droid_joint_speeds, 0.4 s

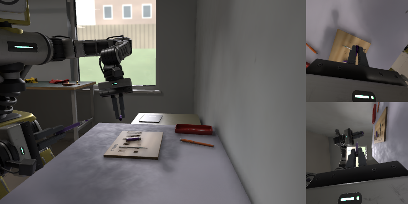R joints -6 36 -1 101 -50 70 -9, 380 -169 152, 22 97 10, 20 6 -98, 8. L joints 95 35 -102 113 -102 66 12, 436 67 145, 24 -19 -95, -91 -38 -15, 8. Torso joints 363. Base. Camera 780 -617 334, -31 93 -19, 95 31 0

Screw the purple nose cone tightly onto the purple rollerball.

[0.17, -0.20, -0.31, 0.01, -0.24, -0.24, 0.00, 1.00, 0.05, 0.05, 0.03, 0.07, 0.16, -0.25, -1.26, 1.00, -0.001, 0.000, 0.000, 0.000]
